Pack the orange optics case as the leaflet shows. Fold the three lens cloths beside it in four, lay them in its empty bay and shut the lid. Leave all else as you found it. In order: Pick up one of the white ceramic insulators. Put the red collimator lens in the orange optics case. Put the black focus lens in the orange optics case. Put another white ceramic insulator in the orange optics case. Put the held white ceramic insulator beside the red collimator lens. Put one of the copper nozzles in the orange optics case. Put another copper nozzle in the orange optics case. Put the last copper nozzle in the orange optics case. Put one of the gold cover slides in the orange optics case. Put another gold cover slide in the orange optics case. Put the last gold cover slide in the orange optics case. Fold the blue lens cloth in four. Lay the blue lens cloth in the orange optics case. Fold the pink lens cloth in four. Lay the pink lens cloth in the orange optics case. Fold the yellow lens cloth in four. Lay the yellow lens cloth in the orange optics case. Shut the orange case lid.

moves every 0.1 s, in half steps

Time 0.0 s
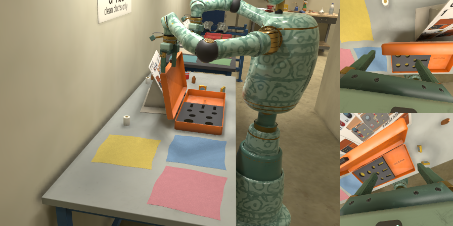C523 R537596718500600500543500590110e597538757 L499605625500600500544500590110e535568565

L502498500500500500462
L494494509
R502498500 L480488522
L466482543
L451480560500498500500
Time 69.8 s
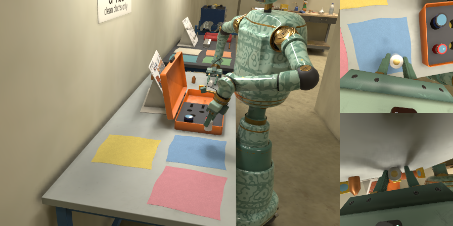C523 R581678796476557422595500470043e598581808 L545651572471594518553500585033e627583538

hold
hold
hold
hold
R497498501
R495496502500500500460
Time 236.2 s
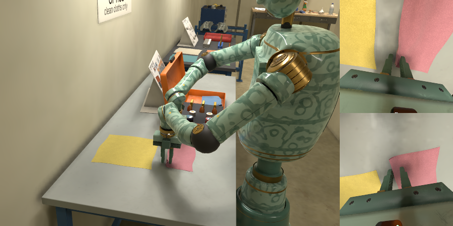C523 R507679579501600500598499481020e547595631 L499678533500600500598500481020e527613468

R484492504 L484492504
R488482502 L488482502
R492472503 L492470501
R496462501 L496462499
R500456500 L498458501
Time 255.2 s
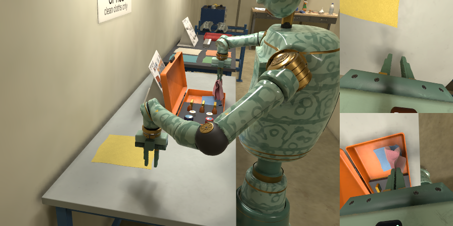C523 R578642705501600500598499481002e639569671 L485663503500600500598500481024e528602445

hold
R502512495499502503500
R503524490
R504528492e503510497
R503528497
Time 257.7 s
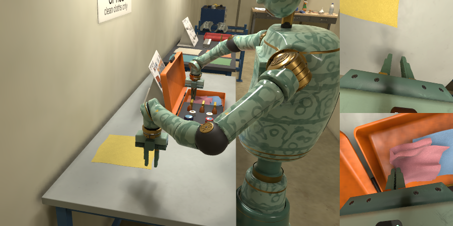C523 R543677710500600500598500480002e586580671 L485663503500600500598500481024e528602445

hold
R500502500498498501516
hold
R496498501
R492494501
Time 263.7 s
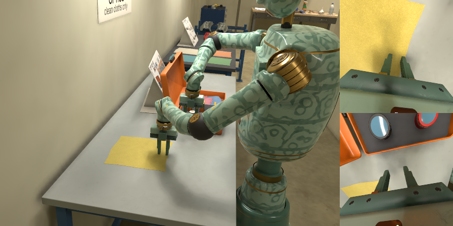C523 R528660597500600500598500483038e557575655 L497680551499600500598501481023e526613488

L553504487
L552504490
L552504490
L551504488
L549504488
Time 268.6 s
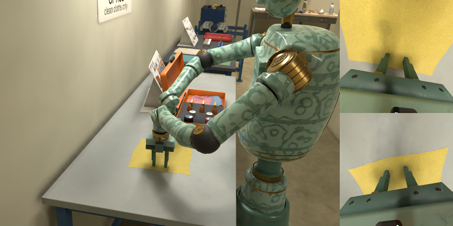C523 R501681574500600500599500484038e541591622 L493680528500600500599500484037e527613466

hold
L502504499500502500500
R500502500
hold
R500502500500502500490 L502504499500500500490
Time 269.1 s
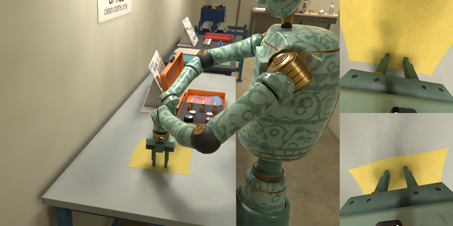C523 R501681573500600500599500484038e541591621 L493680528499600500599500484037e527613466

R500502500500502500490 L502504499500500500490
hold
hold
R502502499500500500490 L499504498499500498492
R502502499500500500490
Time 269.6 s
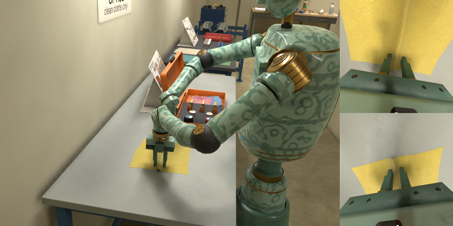C523 R501681573500600500599500483018e541591621 L493680528500600500599500484026e527613466

R500502500500500500504
hold
hold
R502502499500500500490 L502504499500500500490
R502502499500500500490 L502504499500500500490
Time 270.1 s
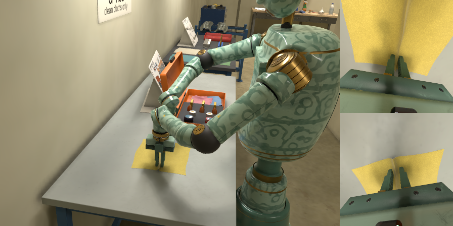C523 R501681573500600500599500483018e541591621 L492680528500600500599500484010e527613466

L504504499500500500503
R501502502
hold
hold
R500502500500500500494 L499504498499500498493
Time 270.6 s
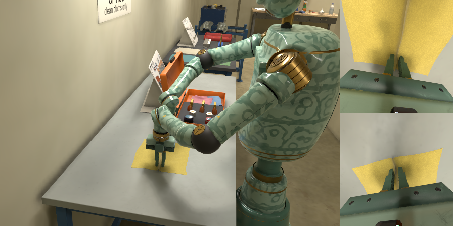C523 R501681573500600500599500483004e541591621 L493680528499600500599500484013e527613466

R500502500500500500494 L501504497499500498493
R500502500500500500495 L502504499500500500494
L502504499
L502504499500500500495
hold
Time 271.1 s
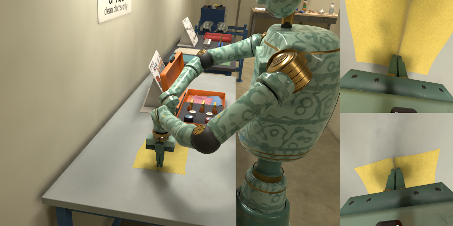C523 R501681573500600500599500483002e541591621 L493680528499600500599501484002e527613466

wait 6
R501494502 L502496499
R501486502 L502486499
R500472500 L499472498
R502460499 L500462500
R502454499 L498454501
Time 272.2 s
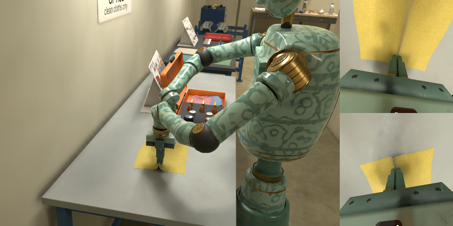C523 R501675573500600500599500483002e541587623 L493674528499600500599501484002e526611465

R500452500 L498450501
R498450501 L498450501
R498448501 L498450501
R498448501 L498448501
R500450500 L498450501
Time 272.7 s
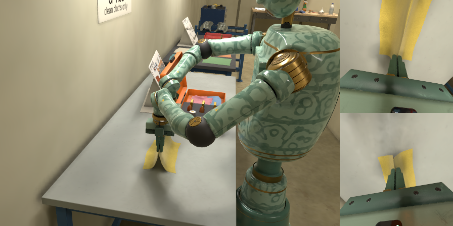C523 R500662574500600500599500483002e539578627 L492661528499600500599501484002e522605463

R500454500 L497454499
R498460501 L498458501
R501466502 L500466500
R503472501 L500472500
R502480499 L502480499
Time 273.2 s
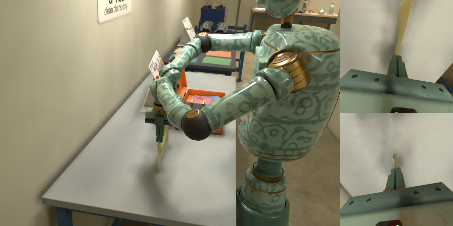C523 R500651574500600500599500483002e539572629 L492650528500600500599500484002e519599462

R502486499 L502486499
R504494499 L504494499
R506500498 L506500498
R512506498 L512506498
R520510497 L520510497
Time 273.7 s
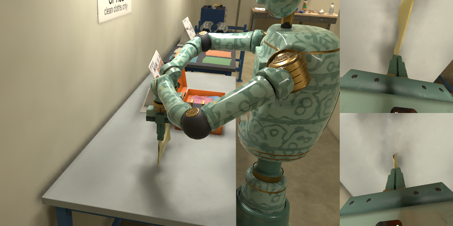C523 R501650573500600500599500483002e539571629 L493649528500600500599500484002e519598461

R530518495 L530516495
R540524494 L540524492
R546530492 L546530492e521526482
R548534491 L550532490e524528483
R550536490 L552534490
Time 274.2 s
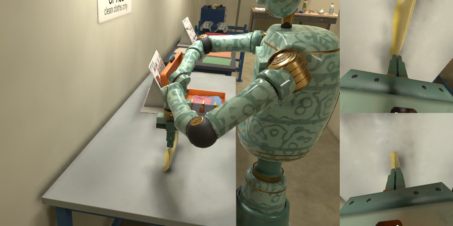C523 R512657571500600500599500483002e541576631 L504656526500600500599500484002e523604457

R552536490 L552538490
R552538490 L550538490
R550538490 L550536490
R548538491 L550538490
R546538492 L548538491
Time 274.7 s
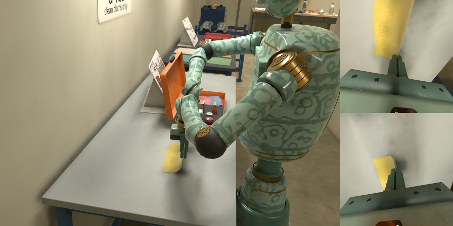C523 R525668569500600500599500483002e543583632 L517667523500600500599500484002e530610453

R546538492 L545536490
R544536492 L543534490
R538532493 L540532492
R534528494 L534528494
R526520497 L526520495
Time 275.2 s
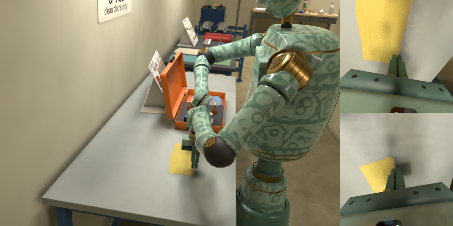C523 R535677567500600500599500483002e544590630 L528675521500600500599500484002e536615450

R520514497 L520514497
R514508497 L514508497
R510504498 L510504498
hold
L502500499
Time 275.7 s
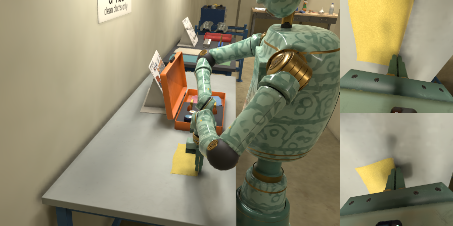C523 R540679566500600500599500483002e545592630 L532678520500600500599500484002e538616449

R500500500
hold
hold
R500500500500500500518 L500500500500500500518
hold
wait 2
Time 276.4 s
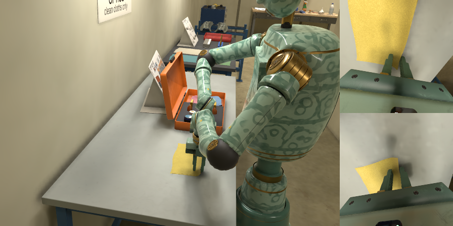C523 R539680566500600500599500483020e545592630 L531678520500600500599500484020e538616449

R506498500 L506498500
R512498498 L512498498
R516494498 L516496496
R518490498 L518490496
R514484497 L514482497
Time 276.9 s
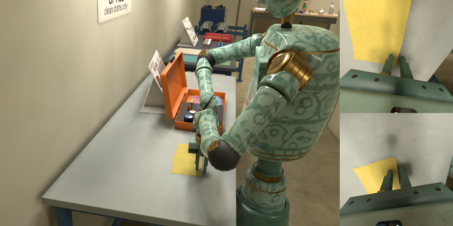C523 R543678566500600500599500483020e545592630 L535677520500600500599500483020e538616449

R509474497 L508472499
R504462499 L502464499
R498456501 L500458500
R498466501 L498464501
R500484500
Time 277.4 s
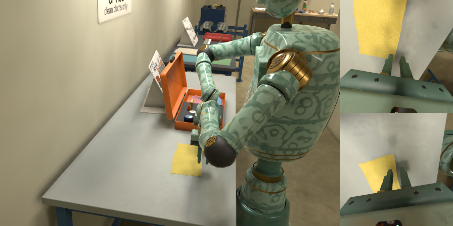C523 R543669565500600500599500483020e544586632 L535668519500600500599500483020e535613448

hold
hold
R497498497500492500518 L498494488500500500540
R491496493500482500500 L493488475500500500540
R485494488500472500500 L488484462500500500539e510484462
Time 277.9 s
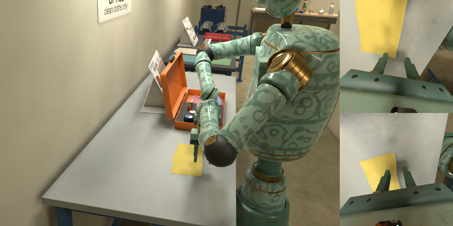C523 R542669565500600500599500489038e543585631 L535667517500600500599500484059e535611445

R482492485501466502500 L485480452
R481490483500464500500 L483478447
R480490482500462500500 L481476443
R481494483500462500500 L483476442
R481494483500462500500 L483476442500500500540
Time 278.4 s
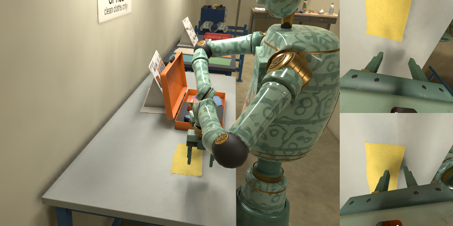C523 R538667561500600500598500520038e539580625 L530661504500600500599500484070e539603432

R483496483500464500500 L483478442
R481496483501464502500 L484478444
R483498483500462500500 L486480445
R486502484500462500500 L487482447
R486504484500464500500 L491484452
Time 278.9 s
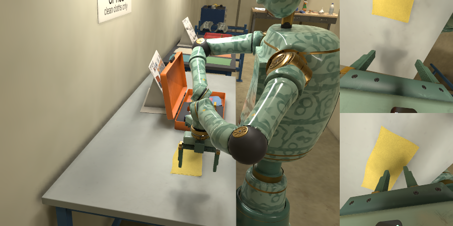C523 R533666556500600500585500553038e536577618 L526655489500600500599500483110e546591419

R485504482500464500500 L491486459
R487504481500462500500 L493488462
R487506483500462500500 L494488462
R487508483500464500500 L496488459
R487510483500464500500 L496490459500502500500
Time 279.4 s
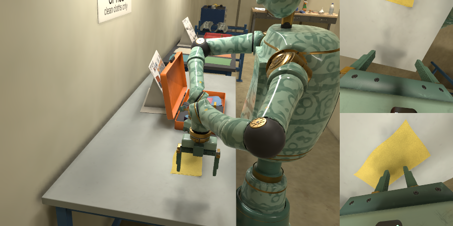C523 R528668551500600500558499581038e534576612 L524651476500600500599500484110e552582412

R487510483500462500500 L494490460
R489510483500462500500 L494490460
R489510483500464500500 L496490461
R488508485499464503500 L498490465
R491506486499470503500 L496492472
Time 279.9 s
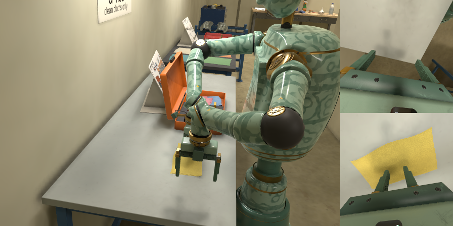C523 R525671547500600501530499595038e534576605 L523649467500600500598500483110e559573408

R492504490500480500500 L496494478
R497504497500490500500
L501498496
R503500501500500500500
R502498499
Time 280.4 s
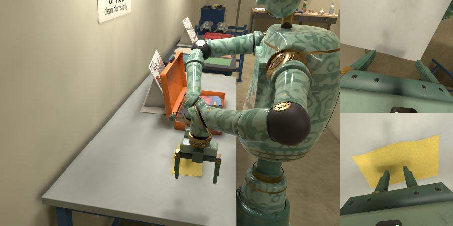C523 R524672545500600500517500599038e534576603 L522648463500600500599500483110e561571407

R500500500
R501512502
R501526504
R503528503499498498500
R503524501
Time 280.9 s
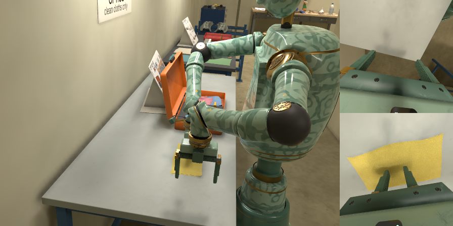C523 R524677545500600500516500599038e534579603 L522648463500600500599500483110e561571407

R501520502
R501516502
R501512502
R501508502
hold
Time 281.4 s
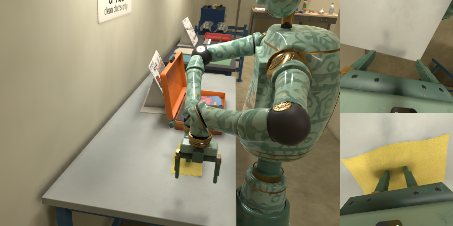C523 R524681546501600500516500599038e535582602 L522648463500600500599500483110e561571407

hold
R501504502500500500490
R501504502500500500490
R501502502500500500490
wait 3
R502504499500500500490
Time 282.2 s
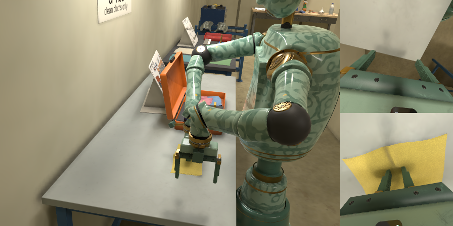C523 R524681546500600500516500599020e535582602 L522648463500600500599500483110e560571407

R502504499500500500490
hold
R501502502500500500492
hold
hold
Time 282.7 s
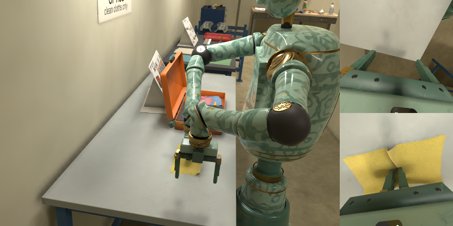C523 R524681546500600500516500599012e535582602 L522648463500600500599500483110e561571407

R502504499500500500494
R500504500500500500494
hold
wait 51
R503496501
R503486501
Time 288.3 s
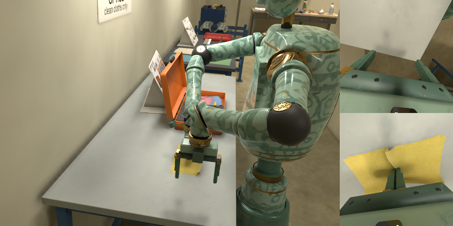C523 R524681546500600500516500599002e535582602 L522648463500600500599500483110e561571407

R500476500
R500468500
R500460500
R500458500
R502462499
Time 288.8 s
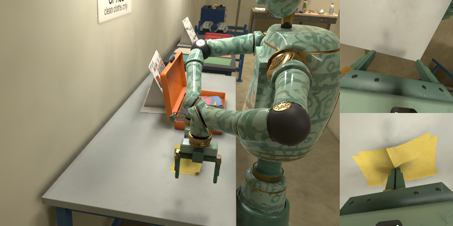C523 R524671546500600500516500599002e534575604 L522648463500600500599500483110e561571407

R503470501
R501482502
hold
hold
hold
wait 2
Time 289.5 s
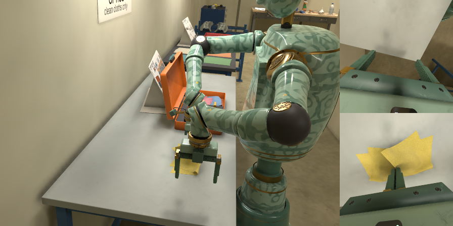C523 R524667546500600500516500599002e533572605 L522648463500600500599500483110e561571407

R500510500
R500520500
R500526500501500502500
R500530500
R501532497
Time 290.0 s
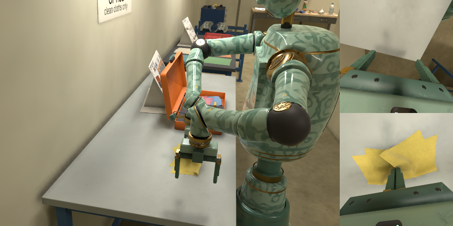C523 R524673546500600501516499599002e534576604 L522648463500600500599500483110e561571407

R501530497
R500528500
R500522500
R500512500
hold
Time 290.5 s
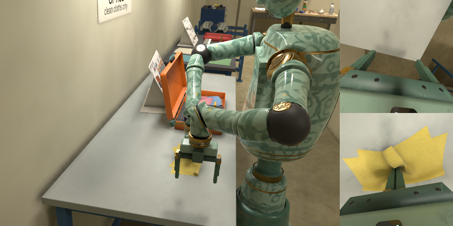C523 R524679546500600501516500599002e534581602 L522648463500600500599500483110e561571407

hold
hold
R501498502498500501528
R501498502498498501540
R501496502498498501540e501504508
R503492501500500500529
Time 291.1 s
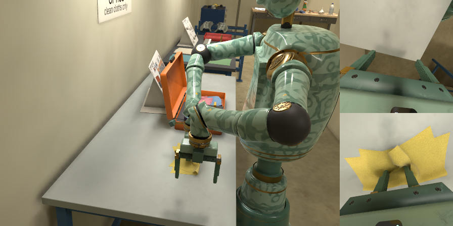C523 R524679546499600499515501599042e535581603 L522648463500600500599500483110e561571407

R500478500
R494462500
R484456504
R479460506
R484478504
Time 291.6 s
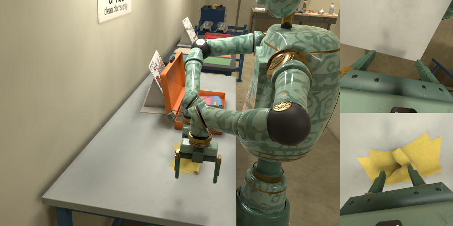C523 R521670546499600499515501599060e533574605 L522648463500600500599500483110e561571407

R494492502
hold
hold
R483506513499500498482
R467512525501498497500
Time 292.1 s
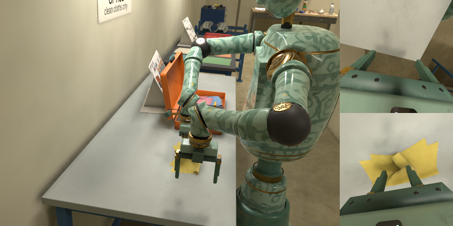C523 R518670548500600500515500599042e534574606 L522648463500600500599500483110e561571407

R472524521
R483532511
R492534503
R498532501
R500526500
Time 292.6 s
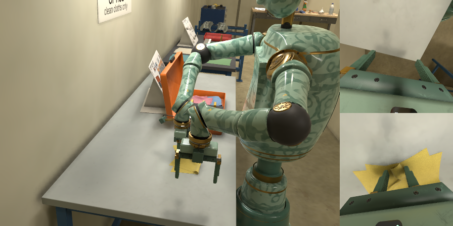C523 R515678551501600500514500599042e535580605 L522648463500600500599500483110e561571407

R500518500
R500512500
R502508499499500503514
hold
hold
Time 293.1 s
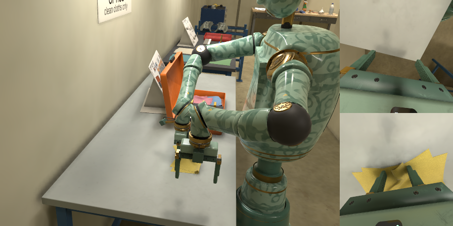C523 R515680550500600500514500599056e535582604 L523648463500600500599500483110e561571407

hold
R501504504499500498516
hold
R501504502500502500517
hold
